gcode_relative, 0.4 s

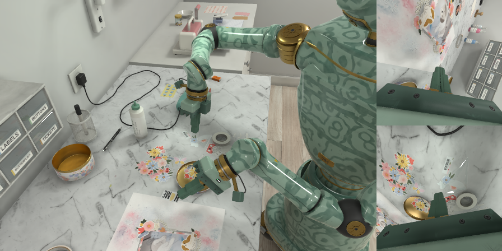R 466 -298 827, 13 7 -99, -90 -42 -15, 0. L 628 -97 818, 82 -26 -50, 48 -15 86, 0. Camera 828 335 1458, -36 -67 -64, -86 51 -5

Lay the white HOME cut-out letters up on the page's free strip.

T2 G91 G1 X4.4 Y7.6 Z-15.6 A-0.1 B0.0 C9.4 S0.0
